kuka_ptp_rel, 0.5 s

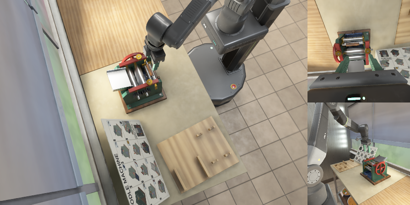R joints -24 33 78 -5 61 -153, 589 152 305, 16 0 -99, 1 100 0, 60. Torso joints 475. Base. Camera 732 602 1144, -9 -30 -95, -93 37 -3

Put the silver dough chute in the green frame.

PTP_REL {A1 -0.70, A2 -2.80, A3 3.25, A4 -0.13, A5 -0.40, A6 0.78}
